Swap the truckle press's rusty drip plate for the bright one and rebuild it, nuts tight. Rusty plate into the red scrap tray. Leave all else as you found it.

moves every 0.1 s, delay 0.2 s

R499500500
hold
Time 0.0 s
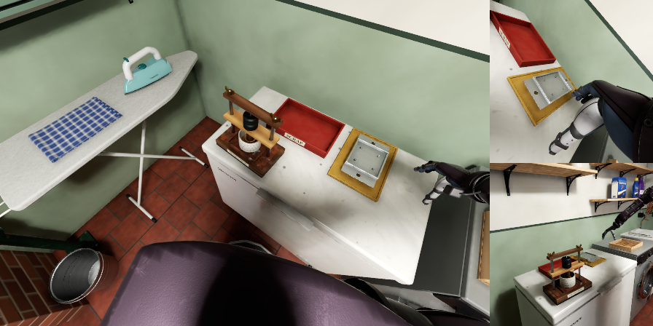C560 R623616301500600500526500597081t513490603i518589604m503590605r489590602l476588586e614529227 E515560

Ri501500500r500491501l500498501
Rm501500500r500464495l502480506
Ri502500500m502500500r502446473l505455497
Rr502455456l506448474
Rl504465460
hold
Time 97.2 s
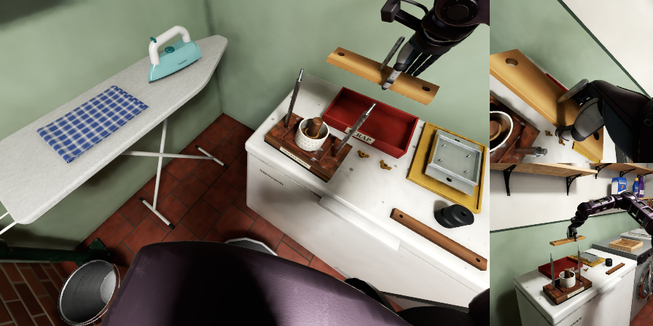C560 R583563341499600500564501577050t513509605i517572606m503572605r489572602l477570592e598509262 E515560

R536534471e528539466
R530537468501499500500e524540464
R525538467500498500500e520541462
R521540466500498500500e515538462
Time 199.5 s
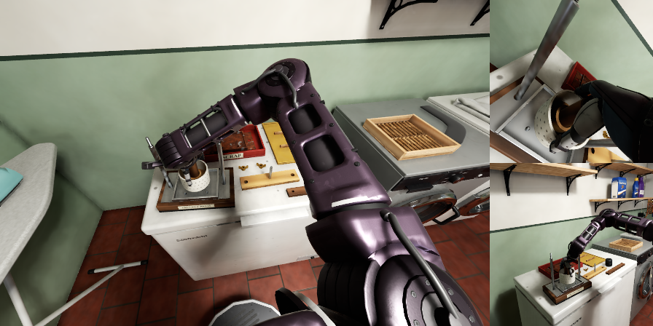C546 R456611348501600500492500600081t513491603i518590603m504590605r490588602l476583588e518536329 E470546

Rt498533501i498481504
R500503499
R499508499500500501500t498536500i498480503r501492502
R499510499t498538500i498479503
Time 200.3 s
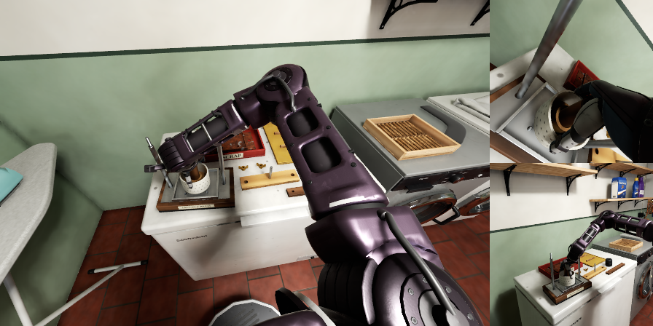C546 R455615348500600500492500600081t512490603i518589603m504590605r490588603l476583588e517539330 E470546

Ri498479503m501476500
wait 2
R500500498t499519502i499490502m501488501r500496501
Rt500501500i500501500m501500500r500501500
Rt500498500i500502499m500502499r500502499l500502499
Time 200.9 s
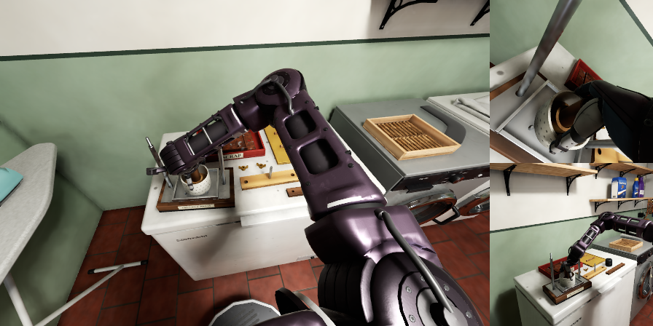C546 R455617348500600500492500600081t513490603i518590603m503590605r490588603l476583588e517540330 E470546

Rt500496499i500503498m500503498r500504498l500503498
R499500499t500492497i500510493m500509494r500509494l500512492
Rt500483489i500519486m500514490r500516489l499515488
Rt499484488i500516489r500512492
Rt501491493i500506496m500506496
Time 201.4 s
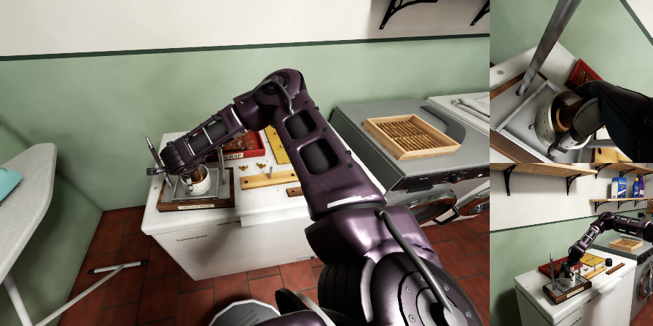C546 R455617348500600500492500600081t513485602i518594600m503595602r490593601l477586587e517540330 E470546

Rt499500499i500497503
Rt499502502r500501499
Rt498502501l499503497
Rt500501500
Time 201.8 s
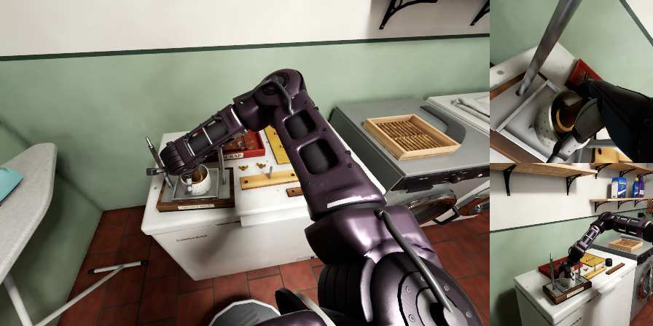C546 R455617348500600500492500600081t513471592i518608592m503606595r489605593l476597578e517540330 E470546

R500494499l499503497e500494499
R500483499l499503497e502487498
R500471499t500506505i500489508m500488508r500489508l501489509e505481497
R500462499t500511507i500488508e508476496
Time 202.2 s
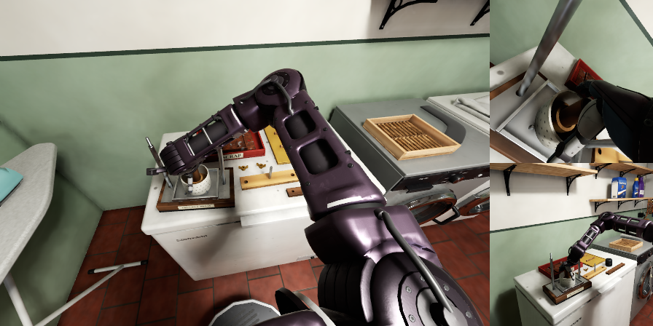C546 R455616348500600500492500600081t512473593i518605594m503606595r489606592l476599577e517539330 E470546

R503455500500499500500i500487508m500487508r500488508e512473495
R506447501t500508504i500492504m500488504r500488505l500493504e515462490
R511443503500498500500t500505503i500495503m500495503r500494503e520460488
R516442506500498499500t500504502i500495502m500496501r500495501e526465488
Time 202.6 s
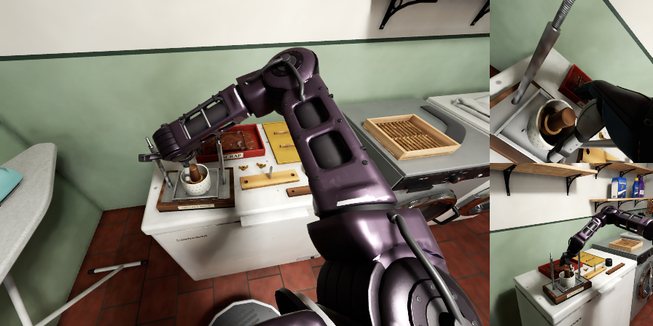C546 R456603348500600500491500600081t512482599i518594602m503595603r489596599l477589585e520530329 E470546

R522445510500498499500t500505503m500497501r500497500l500501500e533475490
R528450515t500505502i500497501m500497500e536480490
R534458519500498500500e539484489
R540467523t500503501i500497501m500499500l500499501e542493491
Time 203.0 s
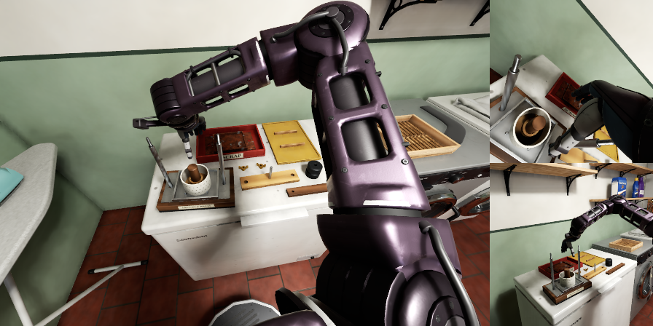C546 R462580351500600500489500599081t512488602i518587605m503588605r490588602l476586587e530517324 E470546

R545481525i500499500e544504494
R550498526500499499500e544513496
R549514524500498499500t500501500e543520497
R546526519i500501500e540524497
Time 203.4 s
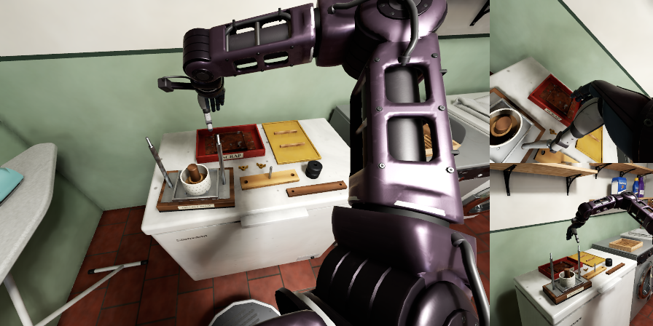C546 R478567360500600500487500599081t512492604i518585605m503586605r490586602l476586587e547514321 E470546

R543536512501498500500e539532498
R541541506e539539497
R540544501500499500500e538542494
R539545497500499499500e536542490
